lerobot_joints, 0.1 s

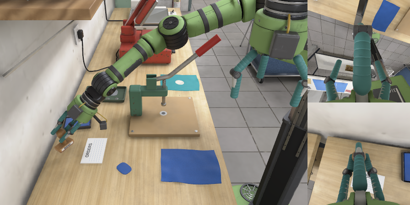R joints 68 43 -101 34 72 -18 18, 686 -534 115, 67 -28 -68, -16 -96 24, 29. L joints 113 9 -92 73 112 -98 65, 486 -6 431, 0 0 -100, 0 -100 0, 102. Torso joints 893. Camera 914 136 694, -58 -58 -58, -71 71 0
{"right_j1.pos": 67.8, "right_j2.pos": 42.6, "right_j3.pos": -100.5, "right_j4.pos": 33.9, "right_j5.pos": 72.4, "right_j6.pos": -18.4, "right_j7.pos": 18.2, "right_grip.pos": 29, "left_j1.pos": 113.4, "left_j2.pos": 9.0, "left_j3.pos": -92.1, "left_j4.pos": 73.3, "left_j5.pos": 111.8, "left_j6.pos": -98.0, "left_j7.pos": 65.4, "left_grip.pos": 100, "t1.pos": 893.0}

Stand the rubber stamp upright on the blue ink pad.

{"right_j1.pos": 67.8, "right_j2.pos": 44.5, "right_j3.pos": -101.4, "right_j4.pos": 33.6, "right_j5.pos": 61.2, "right_j6.pos": -22.9, "right_j7.pos": 36.5, "right_grip.pos": 0, "left_j1.pos": 113.5, "left_j2.pos": 9.0, "left_j3.pos": -92.1, "left_j4.pos": 73.3, "left_j5.pos": 111.8, "left_j6.pos": -98.0, "left_j7.pos": 65.4, "left_grip.pos": 100, "t1.pos": 893.0}
